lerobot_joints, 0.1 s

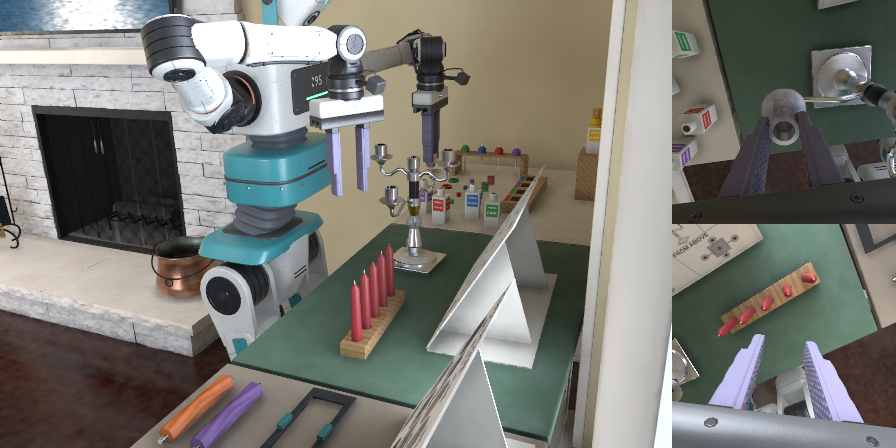R joints 139 57 -122 126 -63 85 95, 340 -241 1080, 0 0 -100, -57 -82 0, 44. L joints 103 63 -91 131 -79 94 68, 334 239 1024, 0 1 -100, 0 -100 -1, 30. Torso joints 399. Base. Camera 857 -1291 1426, -44 83 -34, 89 45 -5
{"right_j1.pos": 139.5, "right_j2.pos": 57.2, "right_j3.pos": -122.0, "right_j4.pos": 126.1, "right_j5.pos": -63.2, "right_j6.pos": 85.4, "right_j7.pos": 95.0, "right_grip.pos": 34, "left_j1.pos": 102.9, "left_j2.pos": 62.9, "left_j3.pos": -91.2, "left_j4.pos": 130.9, "left_j5.pos": -79.0, "left_j6.pos": 94.3, "left_j7.pos": 68.2, "left_grip.pos": 23, "t1.pos": 398.8, "forward.pos": 0.0, "left.pos": 0.0, "turn_left.pos": 0.0}

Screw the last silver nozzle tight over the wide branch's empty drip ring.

{"right_j1.pos": 139.5, "right_j2.pos": 57.2, "right_j3.pos": -122.0, "right_j4.pos": 126.1, "right_j5.pos": -63.2, "right_j6.pos": 85.4, "right_j7.pos": 95.0, "right_grip.pos": 34, "left_j1.pos": 102.4, "left_j2.pos": 62.6, "left_j3.pos": -91.5, "left_j4.pos": 130.3, "left_j5.pos": -79.6, "left_j6.pos": 93.9, "left_j7.pos": 67.7, "left_grip.pos": 14, "t1.pos": 398.9, "forward.pos": -0.1, "left.pos": 0.0, "turn_left.pos": 0.0}
